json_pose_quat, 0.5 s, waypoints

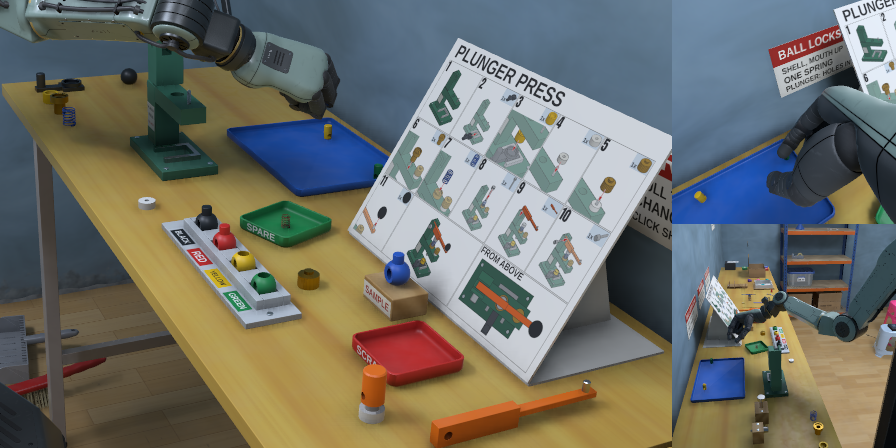R 427 -539 141, 67 31 -68, 42 -91 0, 9, tips 19 36 148, 21 76 150, 8 52 89, -13 48 80. Camera -740 -1565 623, 71 58 -40, 65 -75 6
{"arm": {"position": [0.427, -0.539, 0.141], "rotation": [0.085, -0.895, -0.197, -0.392], "gripper": 0.009, "thumb": [0.019, 0.036, 0.148], "index": [0.021, 0.076, 0.150], "middle": [0.008, 0.052, 0.089], "ring": [-0.013, 0.048, 0.080]}}

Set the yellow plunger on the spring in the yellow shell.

{"arm": {"position": [0.583, -0.454, 0.059], "rotation": [0.142, -0.850, -0.414, -0.293], "gripper": 0.010, "index": [0.020, 0.076, 0.150], "ring": [-0.013, 0.049, 0.079]}}
